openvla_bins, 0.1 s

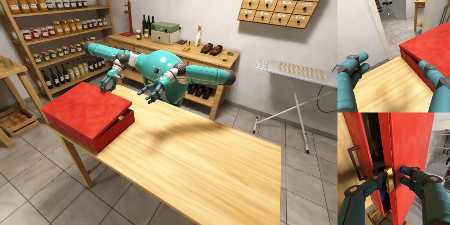R -401 -137 1011, -45 89 -1, -33 -18 -93, 23, tips 0 -21 146, 12 19 147, -12 19 147. L -120 -81 783, -75 62 -22, -52 -36 77, 96, tips 0 57 145, 12 -56 147, -12 -56 147. Base. Camera 714, 5 -78 -63

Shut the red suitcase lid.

128 131 131 125 127 128 40 128 128 128 128 128 128 128 128 128 128 128 128 128 128 128 193 128 128 128 128 128 128 128 128 128 128 128 128
